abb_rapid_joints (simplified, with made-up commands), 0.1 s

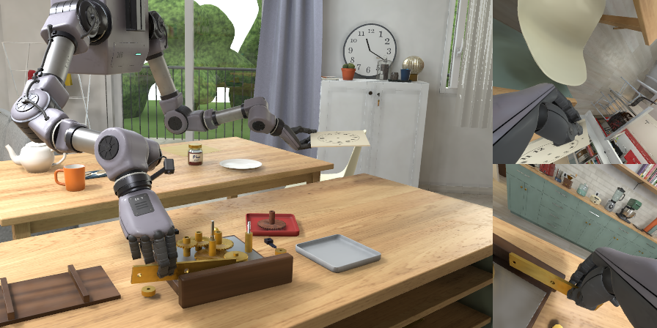R joints 9 49 71 31 -52 43, 482 -689 926, 10 10 -99, 67 -75 0, 0, tips 14 40 124, 21 54 125, 5 54 125, -12 42 56, -28 39 51. L joints 11 10 96 155 50 38, 625 349 998, 86 46 22, -19 -11 97, 0, tips 15 -40 124, 21 -52 125, 5 -53 125, -11 -54 121, -29 -53 108. Torso joints 537. Base. Camera 797 -1425 1301, -22 95 -23, 97 24 2
T_ROB_R: MoveAbsJ [8.8,49.1,70.5,31.0,-51.9,43.0], v10, fine, tool0;
T_ROB_R: g_MoveTo 0.0;
T_ROB_R: Set_thumb [14.5,39.9,123.8];
T_ROB_R: Set_index [21.1,54.4,125.2];
T_ROB_R: Set_middle [5.0,54.0,124.6];
T_ROB_R: Set_ring [-11.7,42.0,56.5];
T_ROB_R: Set_little [-27.5,39.1,51.3];
T_ROB_L: MoveAbsJ [10.6,10.4,96.3,154.5,50.2,38.0], v10, fine, tool0;
T_ROB_L: g_MoveTo 0.0;
T_ROB_L: Set_thumb [15.0,-40.1,123.7];
T_ROB_L: Set_index [20.8,-52.0,125.1];
T_ROB_L: Set_middle [5.0,-53.2,124.8];
T_ROB_L: Set_ring [-11.4,-53.7,121.3];
T_ROB_L: Set_little [-29.4,-53.4,107.8];
Set_torso [536.5];
Set_base [0.0,0.0,0.0];

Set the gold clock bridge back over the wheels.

T_ROB_R: MoveAbsJ [8.6,49.5,70.6,31.5,-51.8,43.0], v20, fine, tool0;
T_ROB_R: Set_thumb [21.1,80.0,100.1];
T_ROB_R: Set_index [19.1,32.3,113.4];
T_ROB_R: Set_middle [5.0,33.5,111.9];
T_ROB_R: Set_ring [-11.7,43.0,55.5];
T_ROB_R: Set_little [-27.5,40.1,50.3];
T_ROB_L: MoveAbsJ [10.6,10.4,96.3,154.6,49.9,38.4], v20, fine, tool0;
T_ROB_L: Set_thumb [26.2,-88.2,88.7];
T_ROB_L: Set_index [17.9,-23.2,107.6];
T_ROB_L: Set_middle [5.0,-39.8,117.6];
T_ROB_L: Set_ring [-11.4,-46.7,118.3];
T_ROB_L: Set_little [-31.4,-51.4,107.8];
